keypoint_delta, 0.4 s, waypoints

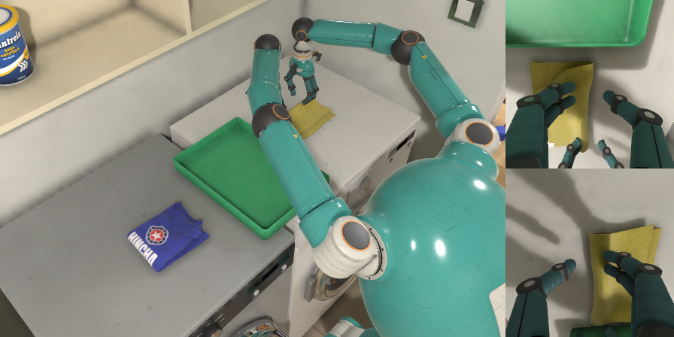R 146 963 1253, 1 100 -2, 70 -2 -71, 40, tips 0 -29 145, 12 28 147, -12 29 146. L 38 943 1143, 2 100 4, -67 -2 74, 40, tips 0 28 145, 12 -29 146, -12 -29 146. Base. Camera 1003, -1 72 69, 100 1 0

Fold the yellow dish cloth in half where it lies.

R507511494503500496496500502t500499501i500500500m500500500 L500527497504501490505497502t500500500i500501500m500500500
